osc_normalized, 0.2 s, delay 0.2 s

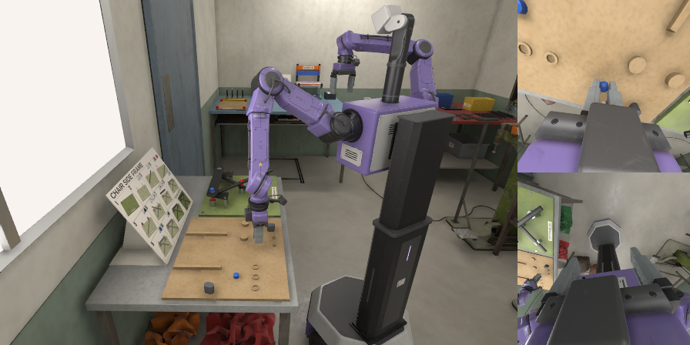R 356 -37 464, 0 0 -100, 0 -100 0, 94. L 32 574 51, 0 1 -100, 95 -32 0, 17. Base. Camera -743 992 702, 80 -43 -41, -47 -88 1

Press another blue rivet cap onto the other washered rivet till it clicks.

[0.000, 0.000, 0.000, 0.000, 0.000, 0.000, -1.00, 0.298, -0.038, 0.042, 0.000, 0.000, 0.000, 0.99, 0.000, 0.000, 0.000]
